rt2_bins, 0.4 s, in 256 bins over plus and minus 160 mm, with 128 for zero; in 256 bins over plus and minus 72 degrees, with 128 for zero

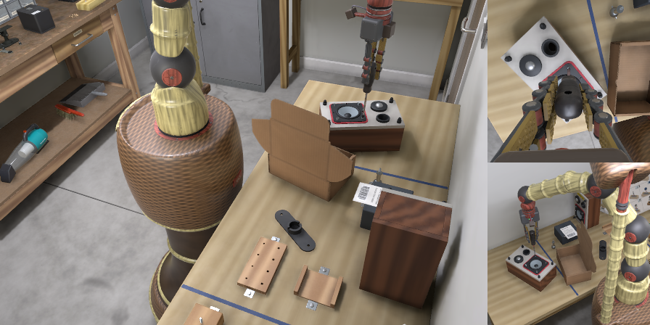R 527 271 270, 0 -1 -100, -26 -97 1, 29. Base. Camera 692 -876 935, -35 66 -66, 91 41 -7

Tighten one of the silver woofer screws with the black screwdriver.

0 128 127 128 128 128 46 215 128 128 128
